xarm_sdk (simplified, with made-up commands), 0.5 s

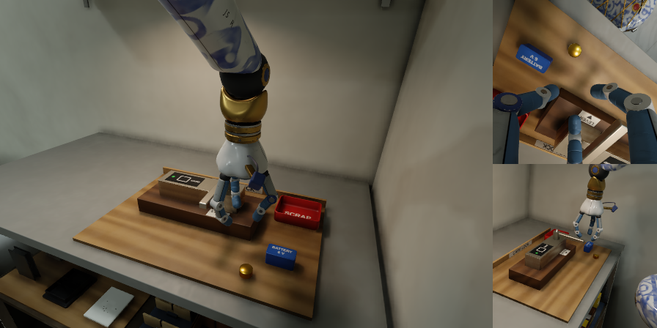R 453 -111 119, 0 0 -100, 8 100 0, 47, tips 0 -31 146, 27 16 147, -27 15 147. Camera 56 -186 411, 89 15 -43, 19 -98 4
arm.set_servo_cartesian([453.5, -110.5, 119.2, -179.8, 0.2, 175.4])
arm.set_gripper_position(278)
arm.move_thumb(0.0, -31.4, 146.4)
arm.move_index(26.9, 15.7, 146.9)
arm.move_middle(-27.2, 15.4, 146.6)

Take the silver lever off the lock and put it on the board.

arm.set_servo_cartesian([549.8, -62.0, 165.8, -180.0, 0.0, 146.5])
arm.set_gripper_position(281)
arm.move_thumb(0.0, -31.1, 147.0)
arm.move_index(27.1, 15.7, 146.9)
arm.move_middle(-27.3, 15.3, 146.6)
